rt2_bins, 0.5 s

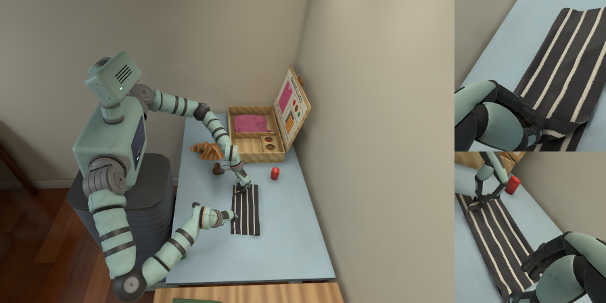R 440 -198 92, 2 17 -99, 91 40 9, 26, tips 12 20 105, 18 58 105, 3 59 105. L 515 17 32, -15 0 -99, -87 47 13, 0, tips 12 -38 102, 18 -43 104, 4 -46 104. Base. Camera 411 -762 1042, 3 72 -70, 100 -3 2

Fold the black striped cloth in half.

0 128 128 128 128 128 128 173 128 128 128 128 128 128 128 128 128 126 132 134 122 122 104 255 128 128 128 128 128 128 128 128 128 128 128 128
